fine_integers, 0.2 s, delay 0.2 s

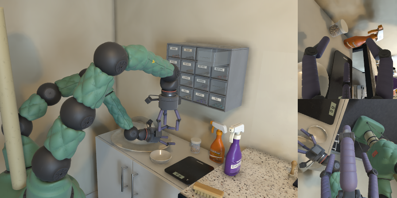R 528 -218 295, 0 0 -100, -56 -83 0, 76. L 733 -67 131, 92 -32 -24, 23 -8 97, 83. Camera -207 -887 722, 65 70 -29, 74 -68 2
52837,-21781,29531,-30026,9241,57,7581,73303,-6672,13123,15551,10988,8651,8300

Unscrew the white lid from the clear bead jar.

52784,-21768,28764,-30032,9242,54,7579,73255,-6710,12328,15553,10989,8655,8300
